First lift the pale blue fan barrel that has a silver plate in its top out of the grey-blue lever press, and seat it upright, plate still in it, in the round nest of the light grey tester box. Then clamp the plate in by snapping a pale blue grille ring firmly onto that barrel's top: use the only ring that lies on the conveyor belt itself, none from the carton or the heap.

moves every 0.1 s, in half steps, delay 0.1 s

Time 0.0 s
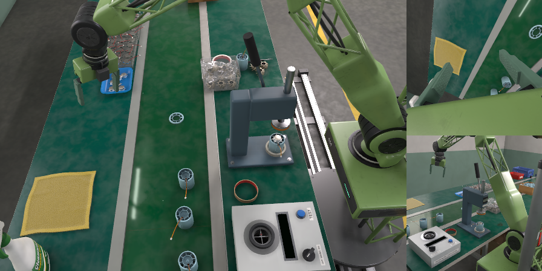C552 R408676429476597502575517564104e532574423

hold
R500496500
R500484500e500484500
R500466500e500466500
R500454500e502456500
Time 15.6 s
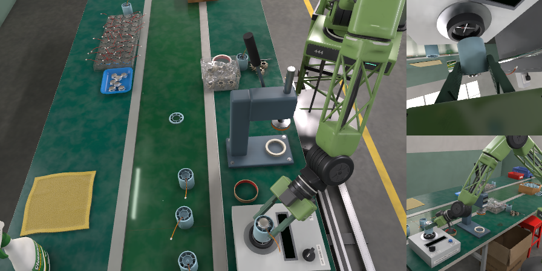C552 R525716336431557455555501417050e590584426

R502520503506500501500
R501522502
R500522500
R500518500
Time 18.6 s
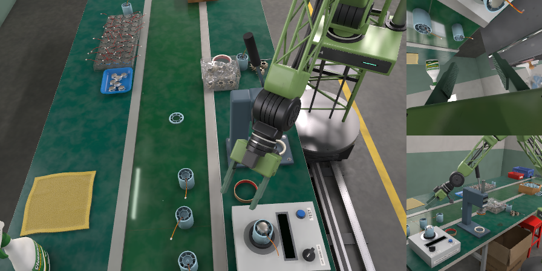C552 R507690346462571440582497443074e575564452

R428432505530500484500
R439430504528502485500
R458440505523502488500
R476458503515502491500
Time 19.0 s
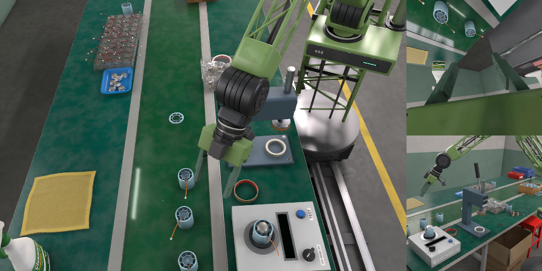C552 R492675347471585457582499443074e568564457

R491478501509502495500
hold
hold
hold
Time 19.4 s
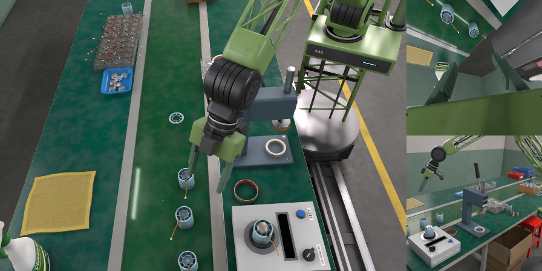C552 R490671347474589462582500443074e567565457

B499499498
B492495486
B480489469
B469483452
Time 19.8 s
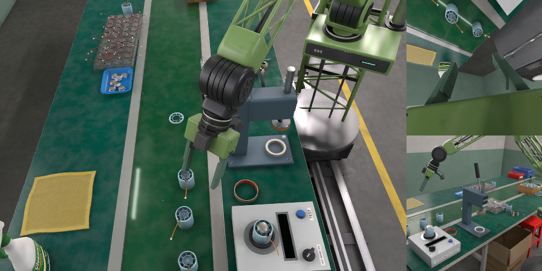C552 R484672354472589463580500440074e565565459

B464479443
B465477443
B471478450
B480484464
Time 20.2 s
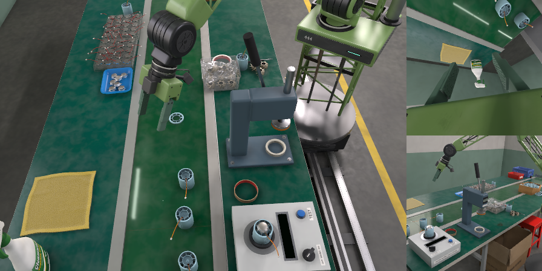C552 R449671402467589468569500428074e547565490

B491492483
hold
hold
hold
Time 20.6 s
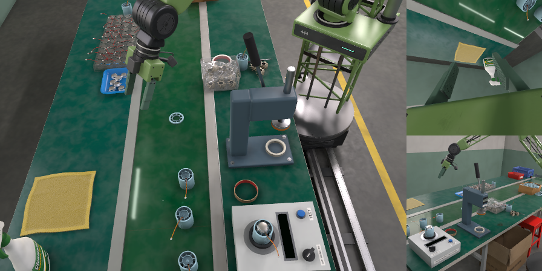C552 R440671416465589469566500425074e540565504

hold
hold
hold
R500518508
R500538520500502500500
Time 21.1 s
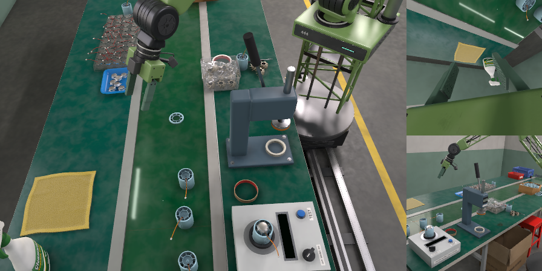C552 R440671415465589470566500425074e541565503

R502558533501504499500
R502572541
R505586552501504499500
R509592559501506499500
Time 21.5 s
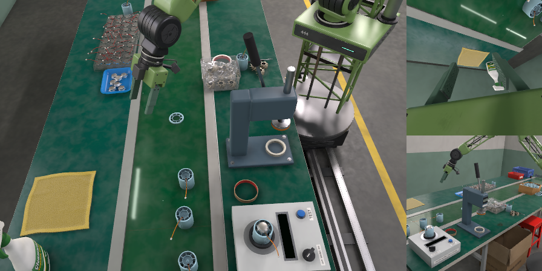C552 R440683422465589471564500424074e538567504

R515592562
R517592565501504499500
R522590569501506499500
R525586569501506499500
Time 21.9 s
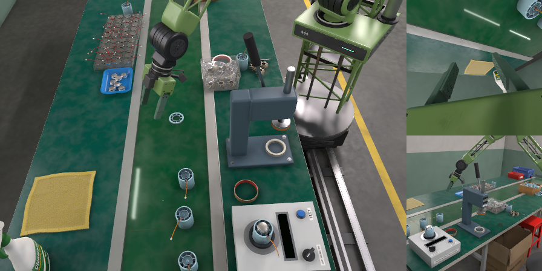C552 R443703435465589472562500421074e533570506

R529582570501504499500
R533580572501504499500
R539576575501506499500
R542574575503506497500
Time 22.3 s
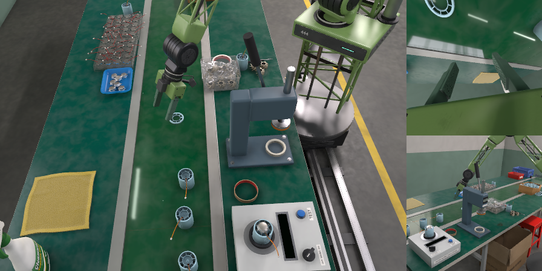C552 R449722451464590474559500419074e528573508

R537562565503504497500
R532546553501504499500
R524532541
R517522528
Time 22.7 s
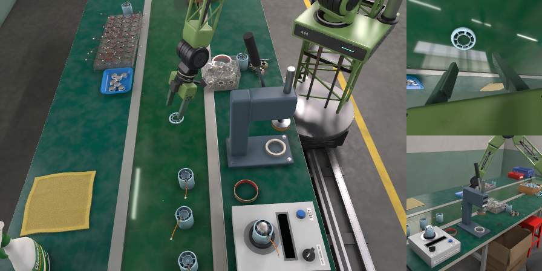C552 R458736465464590476556500417074e524575510

R511514517
R509506508501502499500
R503502503
hold
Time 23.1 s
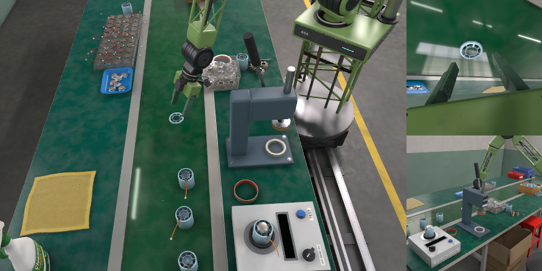C552 R460739470465591477555500416074e522576510

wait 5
R501500499
hold
hold
hold
R494512497500500500494
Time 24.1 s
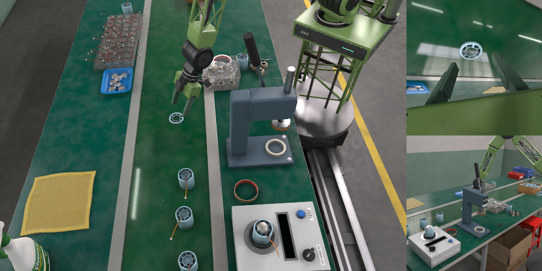C552 R461739470465591477555500416074e523576510

R490524496
R483538494
R482540493
R482536493
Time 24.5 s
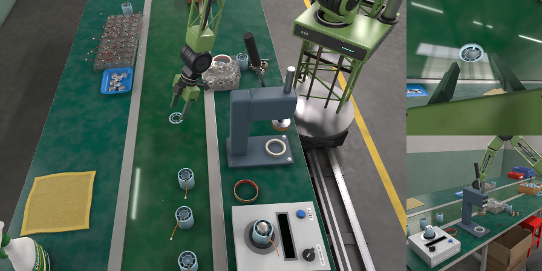C552 R459744469465591477555500416068e519580509

R487528496
R491516497
R494510497
R499504499
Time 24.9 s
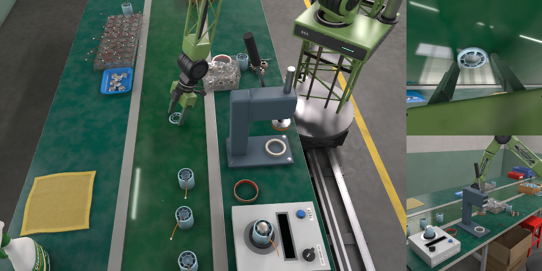C552 R455750468465591477555500416068e515586507

hold
hold
R497504500500500500490
R497504500500500500490
R499504501499500501490
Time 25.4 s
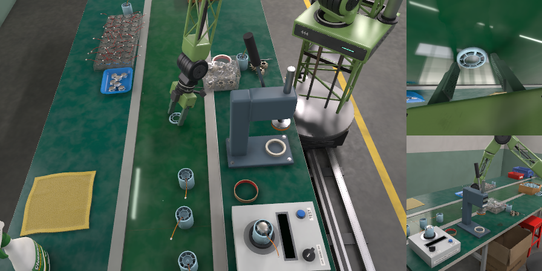C552 R455750467465591477555500416066e515586507

R500502500499500501488
R500502500500500500500
hold
R500492500
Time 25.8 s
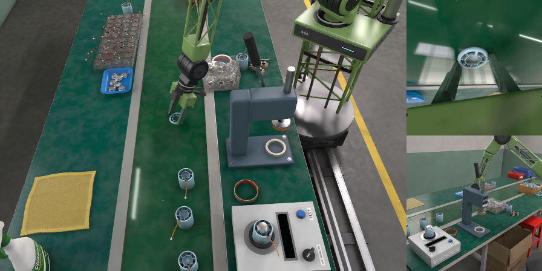C552 R455750467464590476555500416059e515586507

R500472500
R503446494
R507424484500498500500
R511412466500494500500
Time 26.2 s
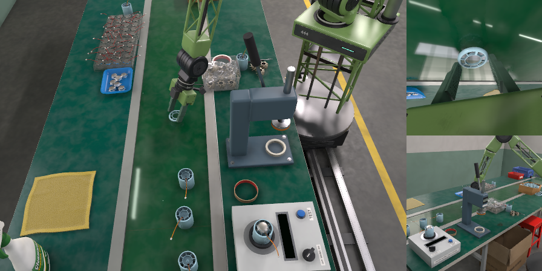C552 R455744467465590477555500416058e518582508

R517408446500492500500
R521408433500492500500
R525410429500490500500
R525410426500490500500
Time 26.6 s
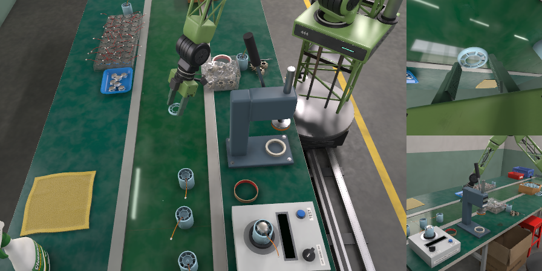C552 R459725456466590475559500419058e531570509

R525412426500490500500
R525410426500490500500
R525410426499490499500
R523412428499492499500
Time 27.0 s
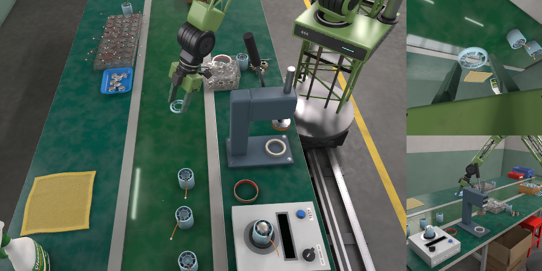C552 R464704440467590473565500424058e543561507

R523412428500492500500
R525414426500490500500
R526414425500490500500
R529418422499490501500
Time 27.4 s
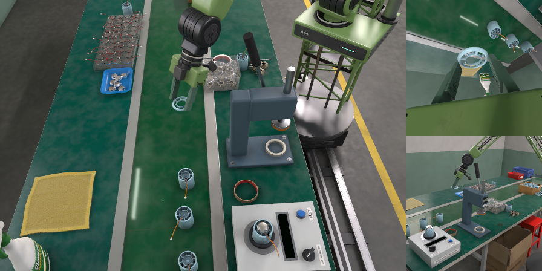C552 R470685424470591471570500429058e553555506

R535424416499490501500
R539436412500490500500
R543446408500488500500
R549460402499488499500
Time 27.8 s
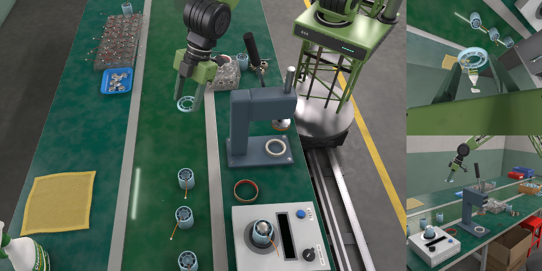C552 R477668406472591468575500434058e561553502

R553476398499488499500
R557494399499486501500
R560512402499486501500
R563528405500488500500
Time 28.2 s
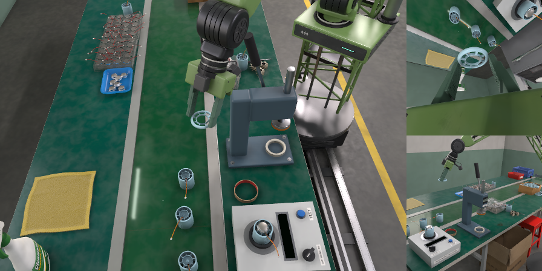C552 R489662384475591466581500442058e566557491

R560544408500488500500
R560554416499488499500
R560560422497490500500
R559570426499490501500
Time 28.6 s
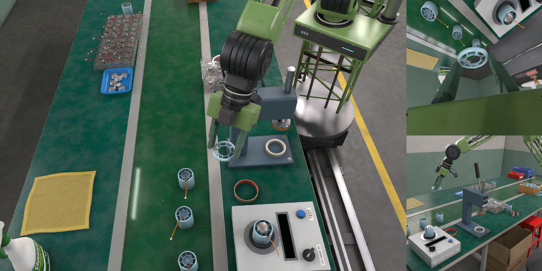C552 R503671364479591464586500450058e570566478

R557576430500490500500
R553580435500492500500
R553584437499492499500
R549578444499492499500
